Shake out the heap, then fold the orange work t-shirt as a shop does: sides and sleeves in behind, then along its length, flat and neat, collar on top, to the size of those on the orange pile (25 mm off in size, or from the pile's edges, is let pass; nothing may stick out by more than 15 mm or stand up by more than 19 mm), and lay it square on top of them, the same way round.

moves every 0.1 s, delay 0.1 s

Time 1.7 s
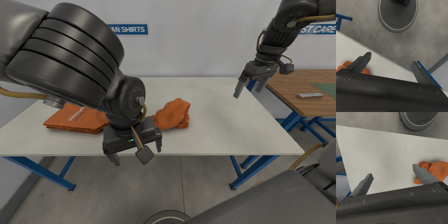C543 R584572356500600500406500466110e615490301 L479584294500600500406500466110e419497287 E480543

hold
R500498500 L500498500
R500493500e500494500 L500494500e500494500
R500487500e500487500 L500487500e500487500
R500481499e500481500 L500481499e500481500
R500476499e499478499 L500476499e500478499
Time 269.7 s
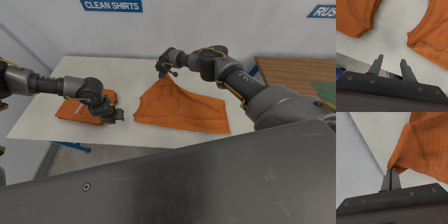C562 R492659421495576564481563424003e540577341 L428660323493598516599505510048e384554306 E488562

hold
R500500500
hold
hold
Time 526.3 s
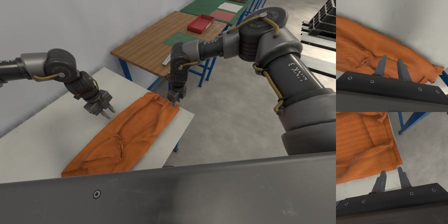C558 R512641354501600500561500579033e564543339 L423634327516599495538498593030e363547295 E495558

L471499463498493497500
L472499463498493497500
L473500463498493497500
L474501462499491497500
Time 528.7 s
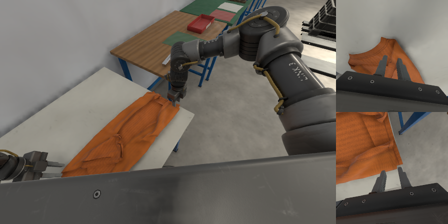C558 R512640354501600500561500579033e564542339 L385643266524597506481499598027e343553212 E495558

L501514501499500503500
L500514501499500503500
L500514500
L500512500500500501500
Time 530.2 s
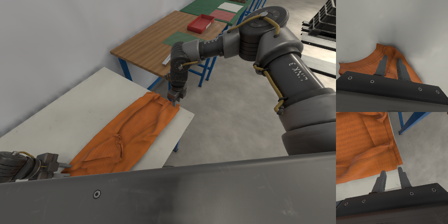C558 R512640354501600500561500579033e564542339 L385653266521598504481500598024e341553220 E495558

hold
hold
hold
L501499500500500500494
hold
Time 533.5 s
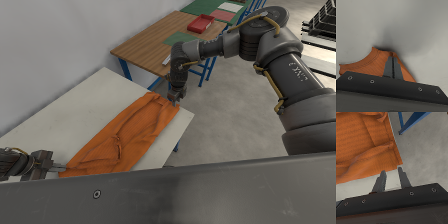C558 R512640354501600500561500579033e564542339 L380651269520598504481500598002e341553219 E495558

hold
hold
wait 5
L500501500
L499502500
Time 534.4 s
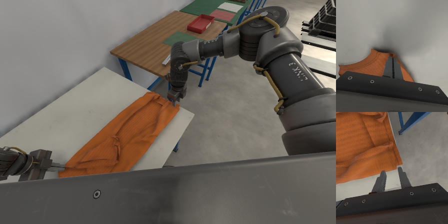C558 R512640354501600500561500579033e564542339 L379651269520598504481500598002e341553219 E495558

L499502500500500500510
L499501500500500500506
hold
hold
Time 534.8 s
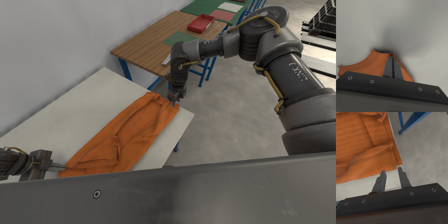C558 R512640354501600500561500579033e564542339 L378652269520598504481500598007e341553219 E495558

hold
hold
L501500500500500500510
hold
hold
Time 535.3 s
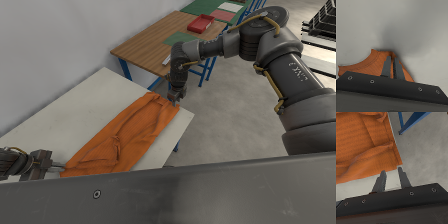C558 R512640354501600500561500579033e564542339 L379652269520598504481500598016e341553219 E495558

L500499500
L500499500500500500510
hold
L500499500500500500507
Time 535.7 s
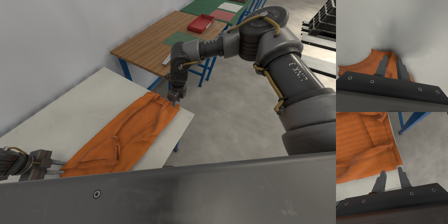C558 R512640354501600500561500579033e564542339 L379651269520598504481500598026e341553219 E495558

L500498500
L500496500
L500491500
L500485500
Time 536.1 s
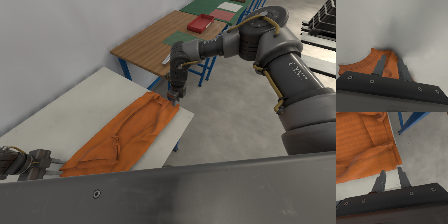C558 R513640354501600500561500579033e564542339 L379650269520598504481500598033e342552218 E495558

L500480501e502501492
L500478501e502503491
L500480502500501500500
L501484502500502500500
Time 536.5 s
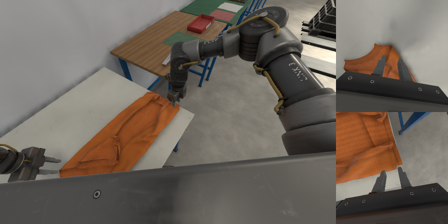C558 R512641354501600500561500579033e564542340 L378641270520598504481500598033e342553215 E495558

L505488506500505500500
L508491511500508500500
L513492517499510500500
L517493522499510500500
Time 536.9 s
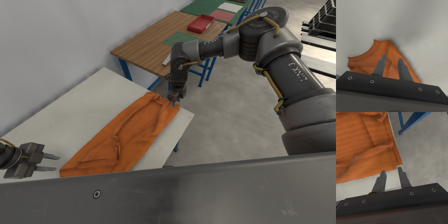C558 R512641354501600500561500579033e564542340 L381637274520598502491500600033e341552221 E495558

L522494527500510500500
L524494531500510500500
L527494535500510500500
L528495537500509500500
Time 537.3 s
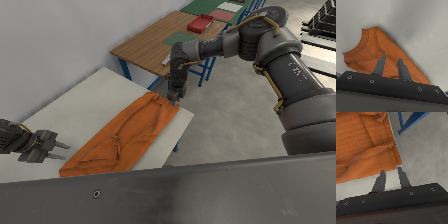C558 R512641354501600500561500579033e564542340 L391635286520598499505500600033e341551242 E495558

L529497537500509500500
L529497536500510500500
L529497535500510500500e515493554
L527498534501509500500
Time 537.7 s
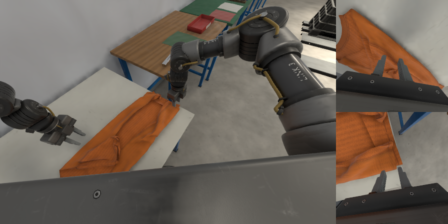C558 R512640354501600500561500579033e564542339 L403633301520598495519501598033e346548266 E495558

L525499532501508501500
L525500531501507501500
L525501530501507502500
L526500531501507502500
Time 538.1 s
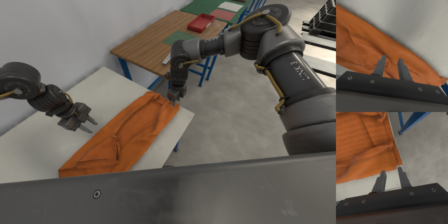C558 R512639354501600500561500579033e564541339 L413632314517598494529500596033e355546284 E495558

L527500531501507502500
L527500531502506502500
L527500531502506502500
L527501532502506503500
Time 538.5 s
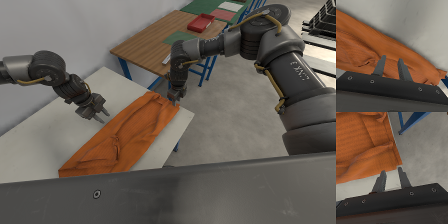C558 R512639354501600500561500579033e564541339 L424632327514599494538500592033e366545299 E495558

L527501531501506503500
L528501532501506502500
L528501531501506502500e537491528
L527501530502507502500e540485526
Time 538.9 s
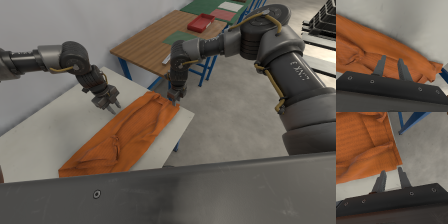C558 R513640354501600500561500579033e564542339 L436634340510599494546501589033e381544311 E495558

L526500530502507503500e538487523
L526501528502506503500e537496520
L526501528502505502500e538499518
L524501527502505502500
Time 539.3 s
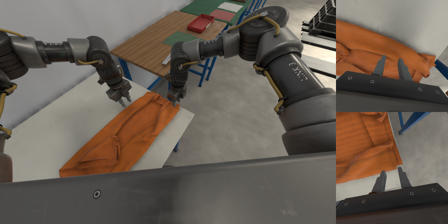C558 R512641354501600500561500579033e564542339 L446635352506600496554500584033e397542320 E495558

L523503526501504502500
L524503525501503501500
L524504525502502501500
L523504524502502502500
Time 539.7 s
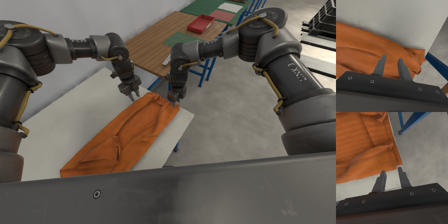C558 R512641354501600500561500579033e564543339 L456637362504600497558500581033e412544326 E495558

L522505523
L522505523501501501500
L522506523502502501500
L522507522502502502500
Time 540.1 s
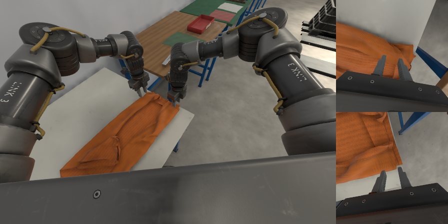C558 R512641354501600500561500579033e564543339 L465639372502600498560501580033e429547328 E495558

L520507519502502502500
L517506517
L512504513501501501500
L508503508
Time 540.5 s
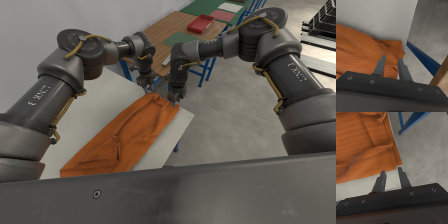C558 R512641354501600500561500579033e564543339 L472642379500600499561501579033e444551328 E495558

L504501504
hold
hold
hold
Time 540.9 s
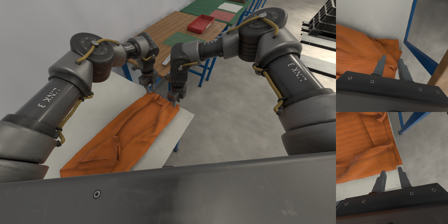C558 R512641354501600500561500579033e564543339 L473642380500600499562501579033e447552328 E495558

R501499501500499501504 L501499501500499500503
R502498502499499501513 L502497503500499500507
R503497503499498501500 L504496504500498501500
R504496504499497501516 L505495505500497501505
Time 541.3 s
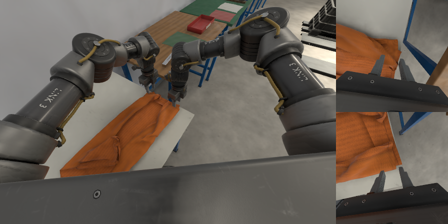C558 R513641354500600499560501580046e565542339 L474641381499600499560501580040e450552327 E495558

R505495505499497501500 L505495505499496501500
R505495505499497501504 L505494505499497500500
R504496504499497501500 L505495504500498500500
R502497503 L503497503500498500500
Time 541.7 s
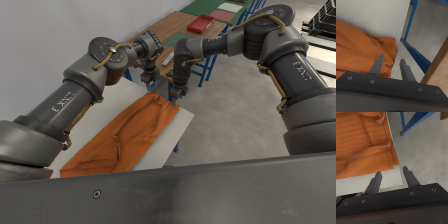C558 R515639356498600498556503583058e567541339 L476639383499600499557502582045e458554326 E495558

L501499501
R500499500 L501499500500500500503
hold
hold
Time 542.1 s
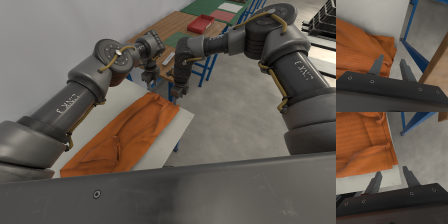C558 R515638357498600497556503583058e567541339 L477638383499600498556502583048e460554325 E495558

L500500500
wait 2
R500501500e500500500 L500501500e500501500
R500505500e500505500 L500505500e500505500
R500513500e500512500 L500513500e500513500
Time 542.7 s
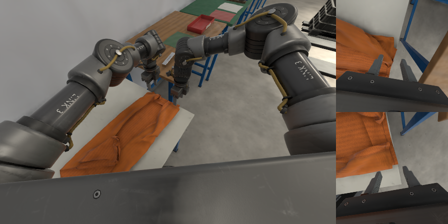C558 R515638357498600497556503583058e567541339 L477638383499600498556502583048e460555325 E495558

R500521500e500520500 L500521500e501520500
R500523500e500521500 L500523500e501522500
R500521500e500520500 L500521501e501520500
R500518499e501518500 L500518500e500518500
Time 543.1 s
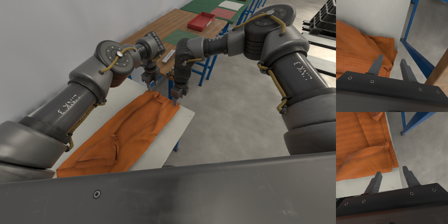C558 R515640357498600497556503583058e567542339 L477640383499600498556502583048e460556325 E495558

R500511499e501514499 L500511499e499513501
Le498507501
hold
hold
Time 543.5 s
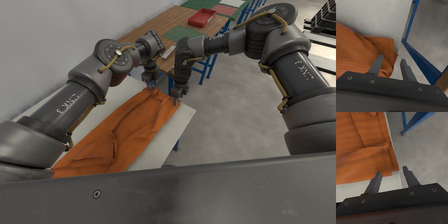C558 R515638357498600497556503583058e568540339 L477638383499600498556502583048e460554325 E495558

hold
R499501500
R499502500 L500501500
R500503500 L500503500
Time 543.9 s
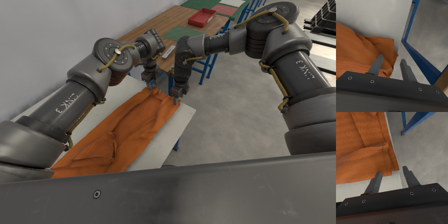C558 R515638357498600497556503583058e567540339 L477638383499600498556502583048e460554325 E495558

R500504500 L500504500
R500505500 L500505500
R500505500 L500505500
R500505500 L500505500
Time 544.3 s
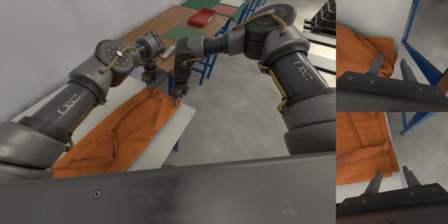C558 R515640357498600497556503583058e567541339 L477639383499600498556502583048e460556325 E495558

R500505500 L500504500500499501500
R500505500 L500504500
R500504500 L500505500
R500504500 L500506500e498501501
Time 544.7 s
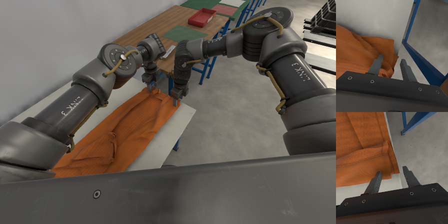C558 R515642357498600497556503583058e567543340 L476641383498600498555503583048e462557324 E495558

R500505500 L500506500e497500501
R500499500 L500499500e501501500
Le502503499
hold
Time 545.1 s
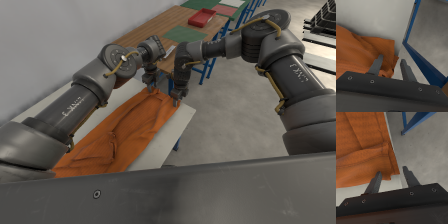C558 R515642357498600497556503583058e567543340 L476641383498600498555503583048e462557324 E495558

hold
hold
hold
R499500500500499500500 L499501500 B500500499
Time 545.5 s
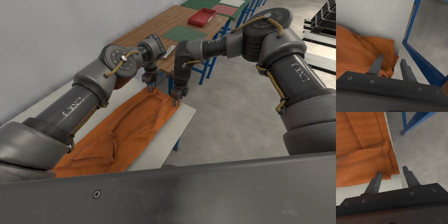C558 R515642357498600497556503583058e567543340 L476641383498600498555503583048e462557324 E495558

R496500500 L496501499 B501500496
R495500499500499500500 L494501498500499500500 B501500490
R494500499500499500500 L493501497 B502500485
R495500498 L493501497500498499500e481494505 B502500482
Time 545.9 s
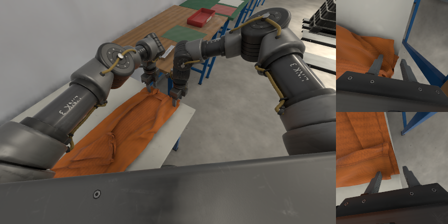C558 R514642357498600497555503584058e566543339 L475641383498600498555503584048e459556326 E495558

R493500499500498500500 L492501497500498499500e477492505 B502500482
R491501499 L489501497500498500500e478492505 B502500484
R489501499500498500500 L488500497500498500500 B502500489
R489500500500498500500 L488500497500498499500
